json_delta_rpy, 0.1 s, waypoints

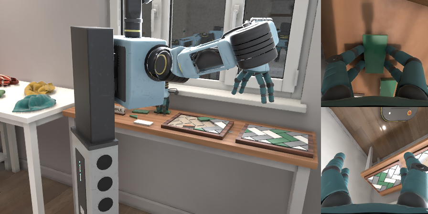R 353 -311 275, 0 0 -100, 0 100 0, 112, tips 19 -66 131, 19 66 131, -19 66 131, -19 -66 131. L 437 381 15, 1 0 -100, -72 -69 0, 40, tips 19 28 131, 19 -27 131, -19 -28 131, -19 28 131. Base. Camera -434 -961 506, 52 81 -28, 85 -53 3

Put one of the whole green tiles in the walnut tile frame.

{"right": {"position": {"x": -0.2, "y": 0.1, "z": 0.1}, "rotation": {"roll": 0.0, "pitch": -0.1, "yaw": 0.0}, "thumb": {"thumb_x": 0.0, "thumb_y": 0.1, "thumb_z": 0.0}, "index": {"index_x": 0.0, "index_y": -0.1, "index_z": 0.0}, "middle": {"middle_x": 0.0, "middle_y": -0.1, "middle_z": 0.0}, "ring": {"ring_x": 0.0, "ring_y": 0.1, "ring_z": 0.0}}, "left": {"position": {"x": 0.9, "y": -3.7, "z": 11.2}, "rotation": {"roll": 0.2, "pitch": 0.6, "yaw": 0.0}, "grip": 0.22, "thumb": {"thumb_x": 0.0, "thumb_y": -7.1, "thumb_z": -1.4}, "index": {"index_x": 0.0, "index_y": 12.7, "index_z": -2.8}, "middle": {"middle_x": 0.0, "middle_y": 12.8, "middle_z": -2.8}, "ring": {"ring_x": 0.0, "ring_y": -13.2, "ring_z": -2.8}}, "base": {"forward": 0.0, "left": -0.5, "turn_left": 0.0}}
